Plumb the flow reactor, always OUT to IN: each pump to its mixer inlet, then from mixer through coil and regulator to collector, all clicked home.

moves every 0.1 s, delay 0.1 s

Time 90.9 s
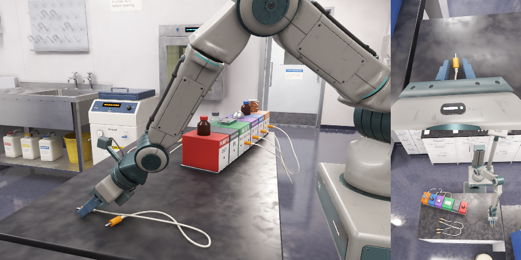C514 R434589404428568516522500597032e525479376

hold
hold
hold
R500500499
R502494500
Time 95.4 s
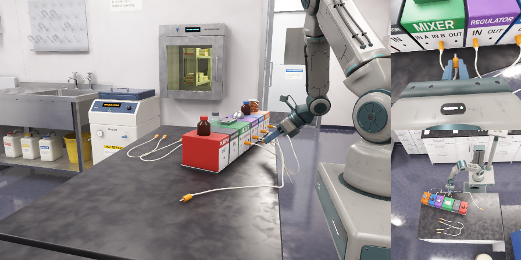C514 R567578510436568535548500588013e584458457

hold
hold
hold
hold
R494498503
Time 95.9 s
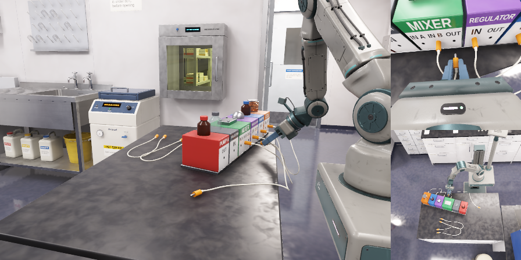C514 R566580511437569536549500587013e583460459

R487497507
R483497508
R484497508
R487498507500500501500
R488498506
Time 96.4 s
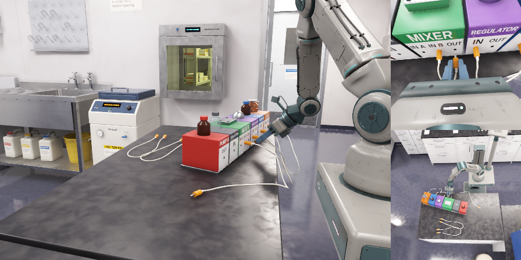C514 R560579514437569536549500587013e581460458

R489500505
R491499505
R493500503
R495500503501499501500
R496500502
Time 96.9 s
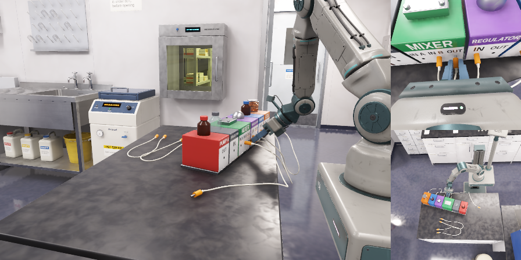C514 R557578516437569536550500587013e579460458

hold
hold
R493499503
R489499506501500502500
R486498508
R483498509
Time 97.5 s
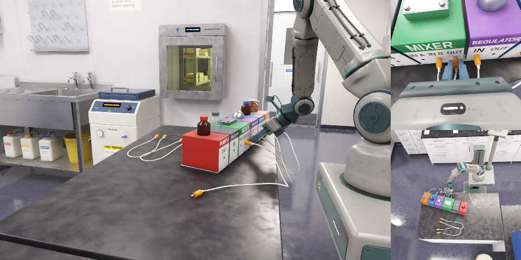C514 R556578517437568536549500587013e579460458

R483498510502499503500
R483498509
hold
hold
hold
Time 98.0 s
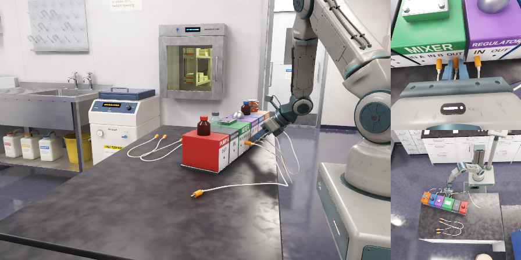C514 R555579517436568535549501587013e579461459

R485498508
R484497509
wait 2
R493499504501500501500
R502500500501500500500
R503500498
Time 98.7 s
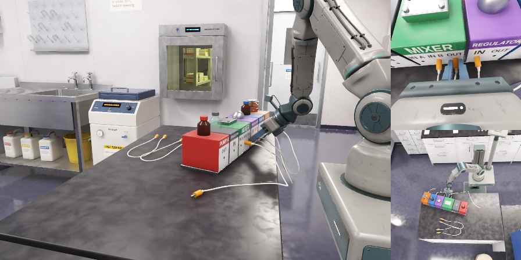C514 R555579517436569535549501587013e579461458

R502500498500500499500
R502500498
R502500498
hold
R503500498499499500514
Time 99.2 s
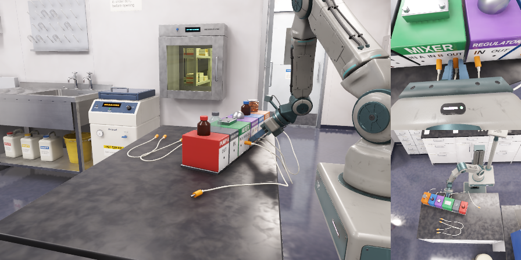C514 R555579517437569536549500587013e579460458

hold
hold
R499500500
R501498498
R505494495
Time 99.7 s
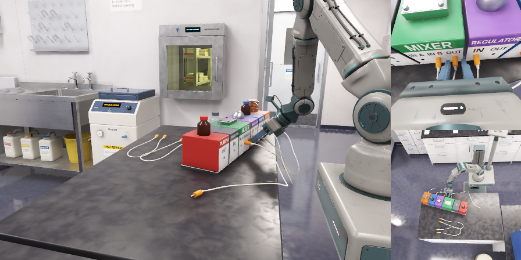C514 R556579517436569535549501587027e579460458

R511487489500498499500
R515481480500496499500
R512478470499492498500
R503480459498487497500
R492484455498483496500
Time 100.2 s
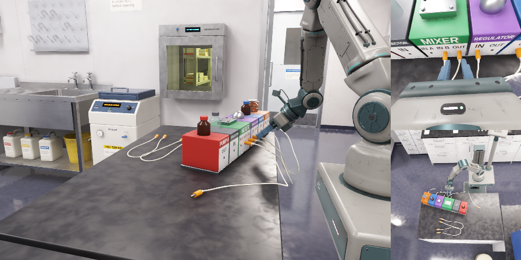C514 R561572509436570532544500590027e584454452

R484489454498481496500
R479492456499480496500
R476495457499480496500
R474496457499480496506
R473497456499481496500
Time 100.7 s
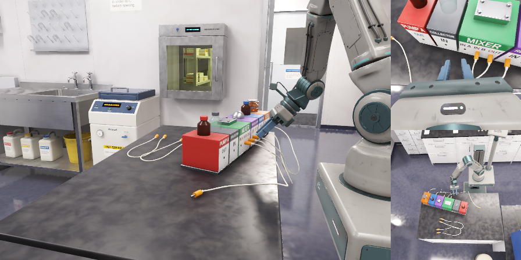C514 R554566487434575509514500599027e584446439

R471498455499481497500
R470498455500481497500
R468499456500480496500
R467500455501480496500
R466501455501481497500
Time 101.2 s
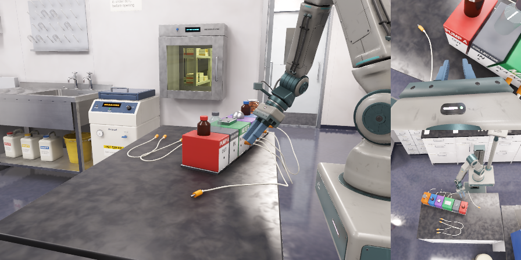C514 R539565465440579487481501598033e581443429

R466502456501481497500
R465503458502481497500
R464504460502481496500
R463505461502481496500
R463507463502481497500
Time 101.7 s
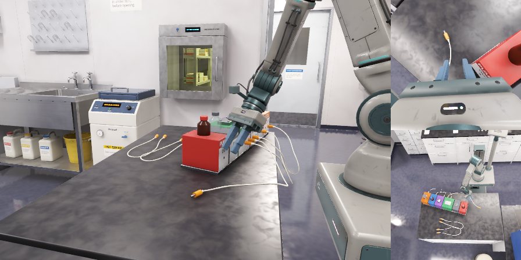C514 R522566444452583471450500586033e575442423

R465511467503482498500
R469517472502485498500
R477519480502489498500
R487518490501494499500
R495512497
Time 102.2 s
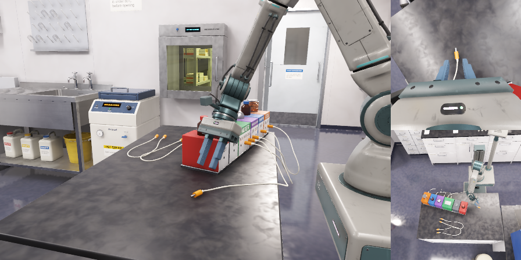C514 R506573428466586463427501569033e561447422

R499506500
hold
hold
hold
R499506498500499500500
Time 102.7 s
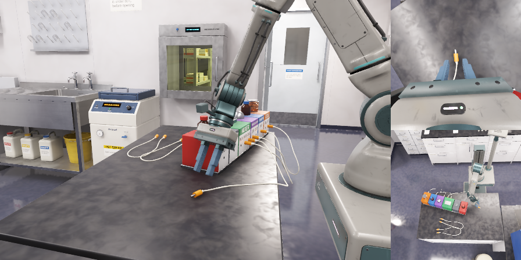C514 R504576428466587463426500567033e558449423

R497513496
R495520494500498500500
R495523494
R496521495
R497517497
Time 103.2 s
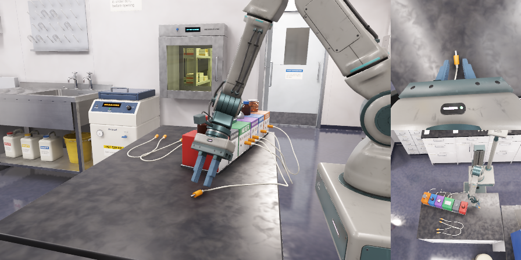C514 R503584425467587462425500566033e553453426

R499514499
R499513499
R500508499500499500500
hold
R500502500
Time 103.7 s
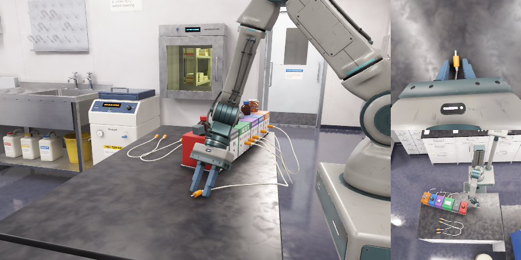C514 R502590425467586462424500565033e549458429

hold
hold
R500502500501500500468
hold
hold
hold
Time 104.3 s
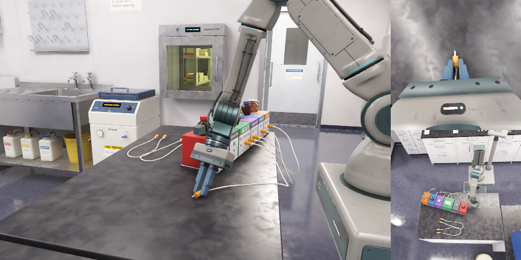C514 R502590424467587462424500565013e549458429

R499498501
R500492501500501500500
R506482504500503500500
R516472508500505500500
R526467514500507500500
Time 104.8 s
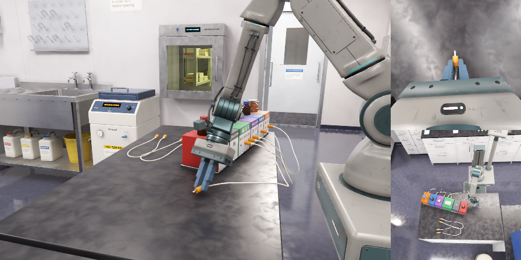C514 R504585426467587463426500567013e551455427

R534467520500510500500
R539470526500512499500
R541475530500513499500
R540481535500513499500
R539486539500514500500
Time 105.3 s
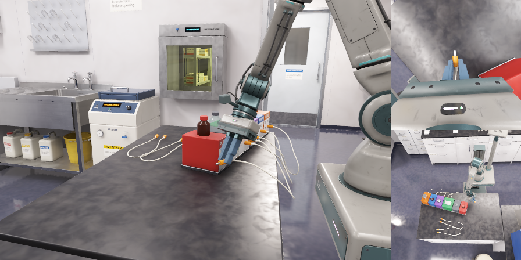C514 R521571437460587470440500580013e570444422

R538489541500514500500
R537492543501514499500
R535494545501514499500
R534496547500514499500
R533497547500514499500
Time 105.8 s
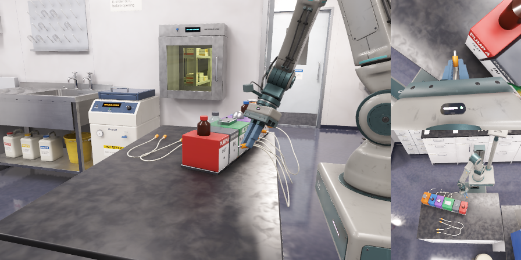C514 R540566458455587481461500592013e580441423

R532497548501513499500e507504517
R531498548501513499500
R531498549500513499500
R530499549500513499500
R529499549501513499500
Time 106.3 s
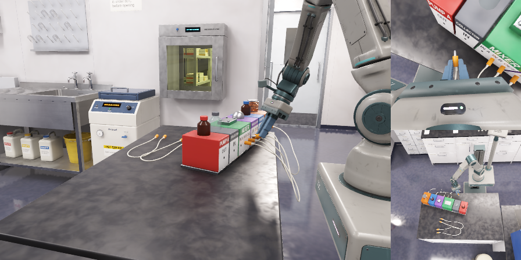C514 R556565482453588492483500599013e582443432

R529500549501513500500
R528500549500512500500
R528501549500512500500
R528501549500512500500
R528502549501512500500
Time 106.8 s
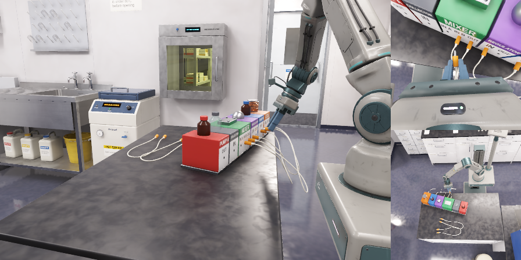C514 R570565507453588502504500600013e582450445

R528503550501511500500
R527504550501511500500e508521530
R527505549500512501500
R527508549500512501500
R526510549501512501500
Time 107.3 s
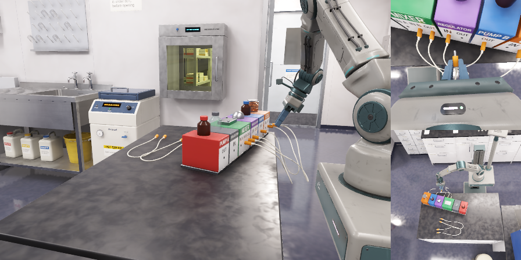C514 R584567532453588511524500597013e584460460

R524513549501512501500
R524516549501513502500
R521519546501512501500
R515521541501511501500
R507519532501508500500
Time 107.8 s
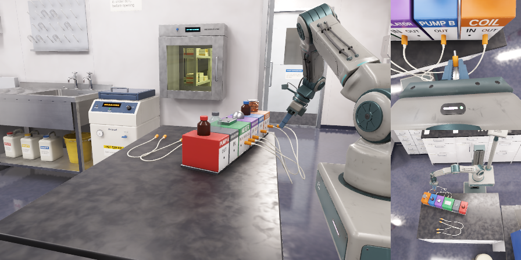C514 R596574556455587521543501590013e589476475

R500516521501505500500
R497511511
hold
hold
hold
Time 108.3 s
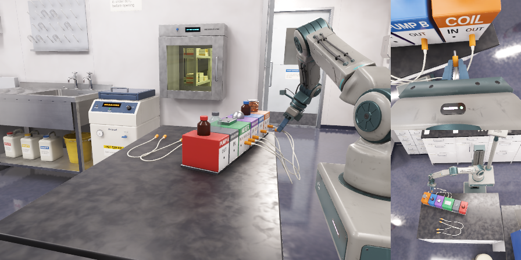C514 R597580564457587525549500587013e590485481

hold
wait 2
R494498504500501500500
R488497507
R485497508500501500500
R486498507500501500500
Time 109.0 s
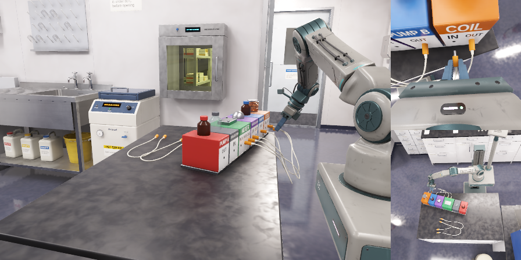C514 R594580566457587525550500587013e589485481

R488498507
R489499507
R490500506500500501500
R491499505
R493499504501500501500
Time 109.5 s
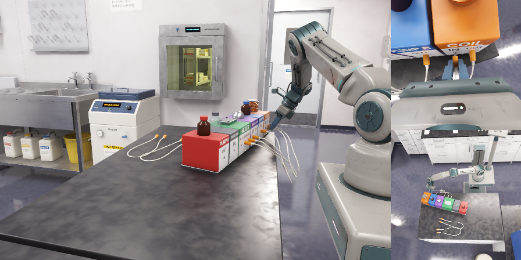C514 R589579568457587525550500586013e586487481

hold
hold
hold
R493498504
R489498506501501502500
R485497508
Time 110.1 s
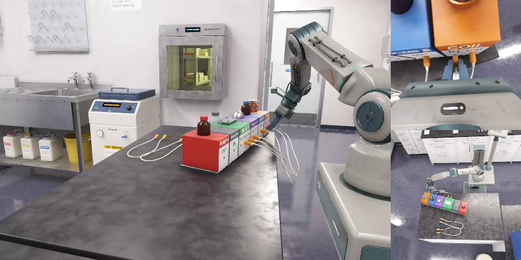C514 R588579569457587525550500586013e586487481

R483497510503500503500
R483497510
R486497508
hold
hold
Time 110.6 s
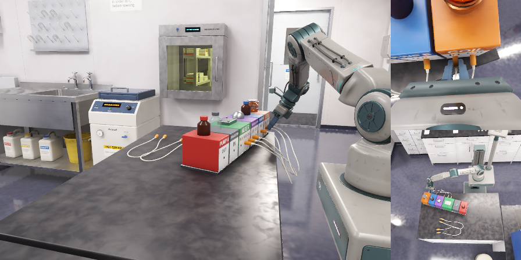C514 R586579570457587525551500586013e585488482

R494498503502500502500e504496499
R501499499501500500500e505494498
R502499499
R501499498
R501499499
R501499499
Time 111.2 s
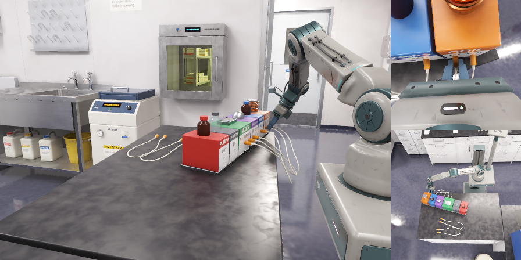C514 R586579570458587525551499586013e585487481

R502499499
hold
R502499499500500500514
hold
hold
